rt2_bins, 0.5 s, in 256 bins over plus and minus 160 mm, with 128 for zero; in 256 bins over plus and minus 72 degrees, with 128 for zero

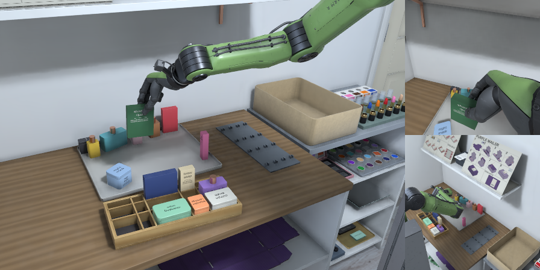R 465 -560 238, 44 -11 -89, 3 -99 13, 15, tips 15 33 125, 21 64 126, 4 63 125, -10 40 66. Base. Camera 656 358 662, -32 -82 -48, -93 36 2

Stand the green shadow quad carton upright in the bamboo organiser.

0 58 183 131 132 129 132 254 128 128 128 128 128 128 128 128 128 128 128 128 128 128 128
